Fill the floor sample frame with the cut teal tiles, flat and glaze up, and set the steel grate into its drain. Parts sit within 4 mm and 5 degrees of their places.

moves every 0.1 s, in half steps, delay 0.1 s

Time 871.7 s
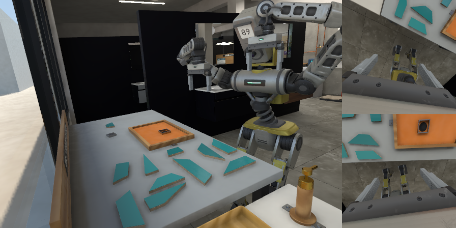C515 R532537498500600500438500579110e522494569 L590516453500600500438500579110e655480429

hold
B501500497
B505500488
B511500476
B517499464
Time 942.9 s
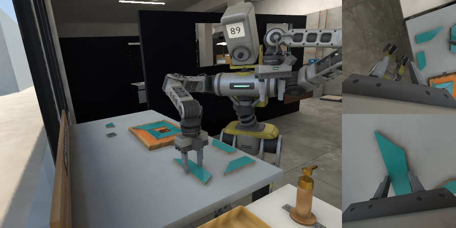C515 R511594411500600500588500548049e499525481 L589542433500600500400500506055e658499414

hold
R500496500
R500484500
R500468500
R498450501500498500500
R498442508500494500500
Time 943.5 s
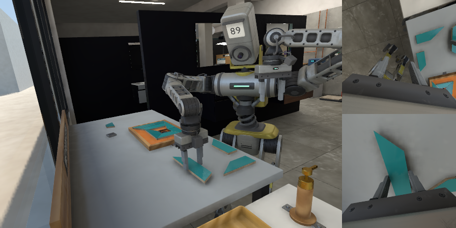C515 R511591411500600500588500548049e499523481 L589542433500600500400500506055e658499414

R493452529500484500500
R486472552500470500500
R477486577500452500500
R471494598500438500500
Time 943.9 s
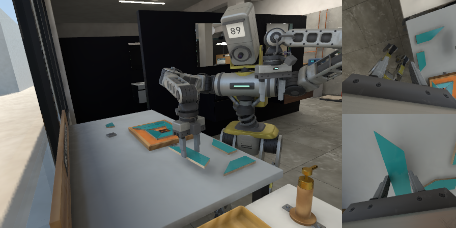C515 R509581417500600500581500558049e494517487 L589542433500600500400500506055e658499414

R467498610502432499500e435490598
R466500616502430499500e444490604
R467500617503428501500e450500609
R467500617503428501500e458510611
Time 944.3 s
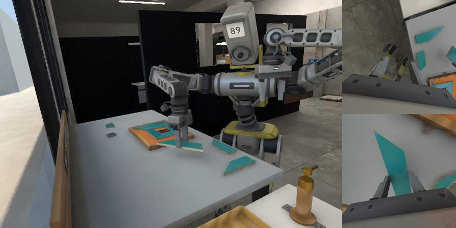C515 R502581440500600499544501590049e481515508 L589542433500600500400500506055e658499414

R466500616502428499500e467514617
R466500616502428499500
R468502612500432500500
R469504602501438502500
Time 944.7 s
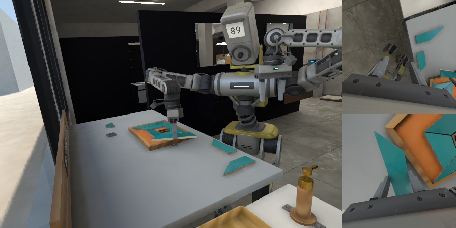C515 R496581465500600500492500600049e473518533 L589542433500600500400500506055e658499414

R477512577503452501500
R485518550503468501500
R493522526502484499500
R497522509500494500500
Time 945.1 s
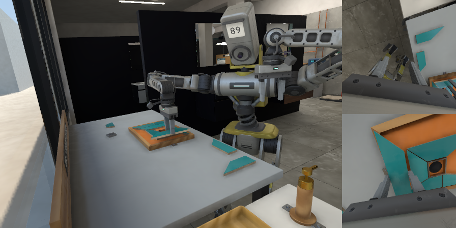C515 R491583482500600500457500590049e473524552 L589542433500600500400500506055e658499414

R498516501
R498508501
hold
R500500500
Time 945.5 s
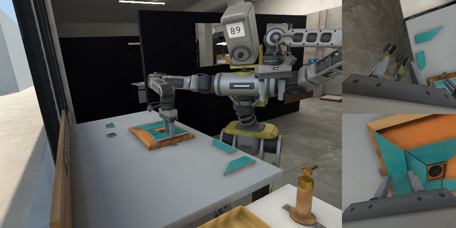C515 R490587483500600500454500589049e473526553 L589542433500600500400500506055e658499414

hold
hold
R500500500
R500504500
R500506500
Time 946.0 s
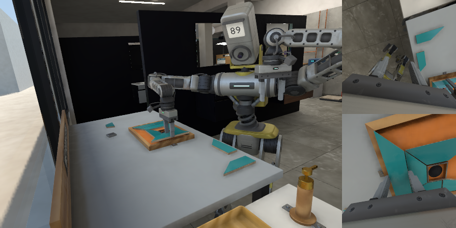C515 R490587483500600500455500589049e473526553 L589542433500600500400500506055e658499414

R500506500
R500506500
R500508500
hold
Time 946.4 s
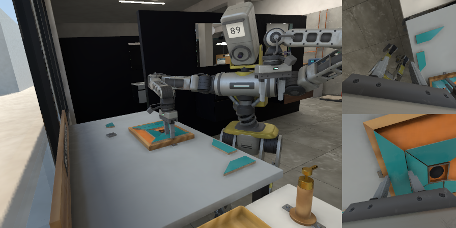C515 R490589483500600500455500589049e473526553 L589542433500600500400500506055e658499414

R500502500
hold
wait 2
R500500500500500500510
R500500500500500500505
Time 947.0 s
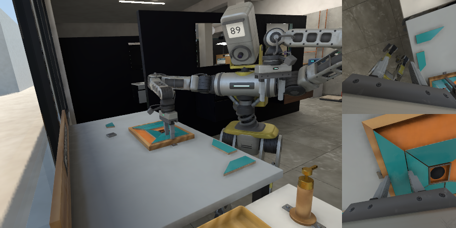C515 R490590483500600500455500589049e473526553 L589542433500600500400500506055e658499414

hold
hold
R500492500502500499510
R502482499
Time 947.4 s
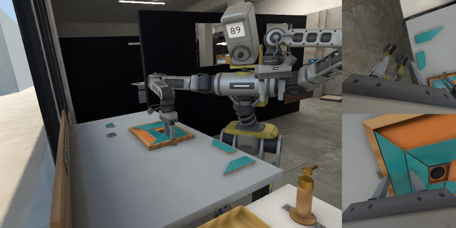C515 R490590483500600500455500589054e473526553 L589542433500600500400500506055e658499414

R508472495500492500500
R523468487500482500500e500482481
R548476475500462500500e499472458
R578488458500440500500
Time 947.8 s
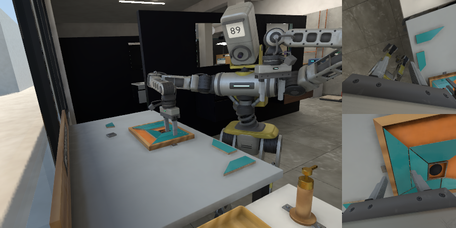C515 R494584481500600500446500584064e473524551 L589542433500600500400500506055e658499414

R601496446500422500500
R614500440500410500500
R619502436500404500500e523476368
R620506435500404500500e537480363
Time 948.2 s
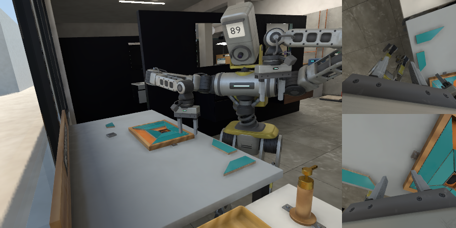C515 R516583469500600500408499539064e473518531 L589542433500600500400500506055e658498414

R619510436499408498500e547490371
R612520441499412498500
R592524451499426498500
R567526463499448498500
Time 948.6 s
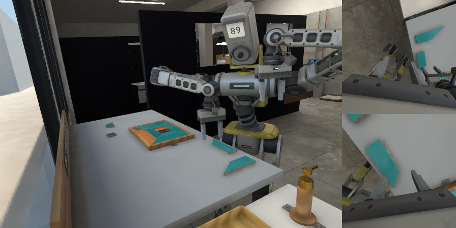C515 R540586456499600500404500472064e483516502 L589542433500600500400500506055e658499414

R538522478500470500500
R515514490500488500500
hold
R499502498499500498500
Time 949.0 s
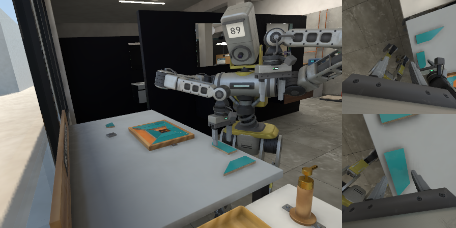C515 R547590452500600501411500454064e490519492 L589542433500600500400500506055e658499414

hold
hold
hold
R498508501
R497516499
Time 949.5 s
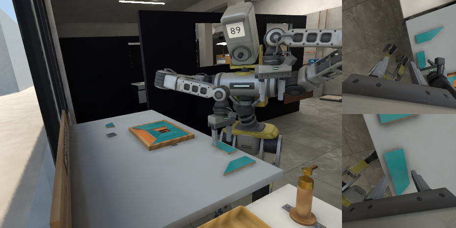C515 R547590452500600500411500454064e489520492 L589542433500600500400500506055e658499414

R499518498
R500514500500500500492
R500508500
R500504500
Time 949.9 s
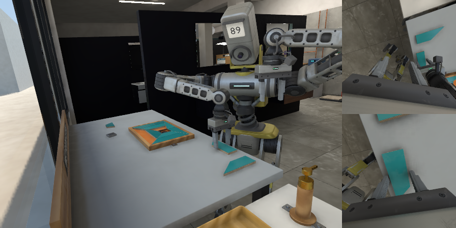C515 R547594452500600500411500454056e489522492 L589542433500600500400500506055e658499414

hold
R500500500500500500484
hold
hold
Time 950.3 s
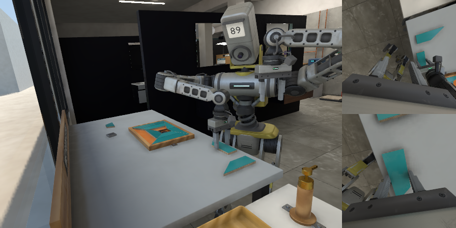C515 R547594452500600500411500454049e489522491 L589542433500600500400500506055e658499414

hold
R500498500
R500484500
R500468500
R498450501500502500500
R493444504500508500500
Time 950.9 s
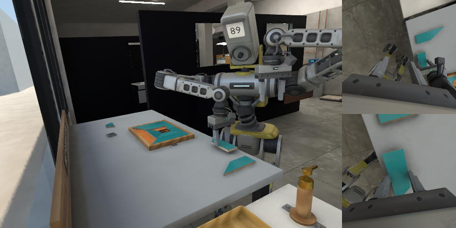C515 R547589452500600500411500454049e489520492 L589542433500600500400500506055e658499414

R476454511500526500500e488470529
R455472520500548500500e476476544
R432488528500572500500e464490562
R414496537500592500500e457496581
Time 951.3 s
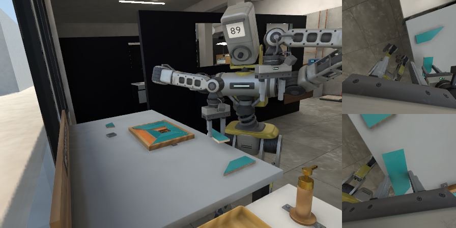C515 R540581455500600500402500479049e486515499 L589542433500600500400500506055e658499414

R405500541500604500500e458498592
R400498541500608500500e464502595
R400500541501608502500e468508597
R402500543501608502500e478510594
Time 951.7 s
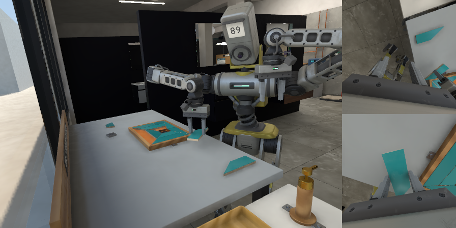C515 R519581464500600500415500553049e477514518 L589542433500600500400500506055e658498414

R402500543500608500500e485512591
R399498543500608500500
R399498543500608500500
R402500543501608502500
